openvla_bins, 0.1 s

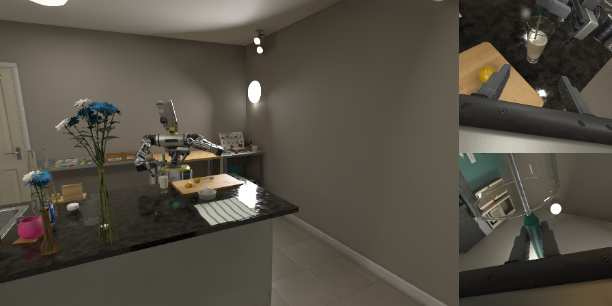R -470 63 1769, 94 -21 -27, 23 -18 96, 19. L -410 54 1937, -32 71 -63, -91 -6 40, 79. Base. Camera 608, -1 -98 -18

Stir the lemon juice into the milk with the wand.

126 128 126 128 128 128 0 128 128 128 128 128 128 182 128 128 128
